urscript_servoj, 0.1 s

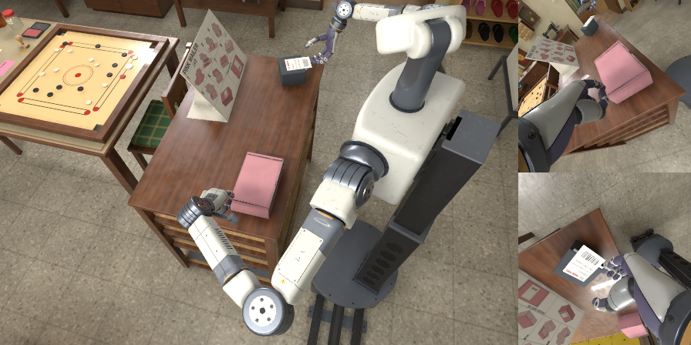R joints 48 76 -56 83 -72 64 -47, 559 -446 977, 62 68 -40, -36 -21 -91, 55, tips 15 12 125, 21 81 125, 4 82 125, -12 81 122, -27 84 109. L joints -14 75 5 112 104 -64 -57, 401 362 959, 0 0 -100, -36 93 0, 0, tips 33 -78 95, 29 -110 121, 5 -40 64, -10 -37 59, -22 -38 54. Torso joints 760. Base. Camera -38 652 1965, 36 -40 -84, -81 -59 -7
servoj([0.8343, 1.3290, -0.9841, 1.4481, -1.2630, 1.1187, -0.8147]) # right
rq_move(110) # right
set_thumb([0.015, 0.012, 0.125]) # right
set_index([0.021, 0.081, 0.125]) # right
set_middle([0.004, 0.082, 0.125]) # right
set_ring([-0.012, 0.081, 0.122]) # right
set_little([-0.027, 0.084, 0.109]) # right
servoj([-0.2378, 1.3161, 0.0918, 1.9482, 1.8169, -1.1232, -0.9949]) # left
rq_move(255) # left
set_thumb([0.033, -0.078, 0.095]) # left
set_index([0.029, -0.110, 0.121]) # left
set_middle([0.005, -0.040, 0.064]) # left
set_ring([-0.010, -0.037, 0.059]) # left
set_little([-0.022, -0.038, 0.054]) # left
set_torso([0.760])
set_base([0.000, 0.000, 0.0000])

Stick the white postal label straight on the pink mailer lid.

servoj([0.8212, 1.3901, -0.9537, 1.4175, -1.3267, 1.1660, -0.8635]) # right
rq_move(109) # right
set_index([0.021, 0.082, 0.125]) # right
set_ring([-0.012, 0.082, 0.122]) # right
servoj([-0.2353, 1.3155, 0.0878, 1.9473, 1.8153, -1.1223, -0.9955]) # left
set_thumb([0.033, -0.078, 0.094]) # left
set_ring([-0.009, -0.037, 0.059]) # left
set_base([0.000, 0.000, 0.0002])
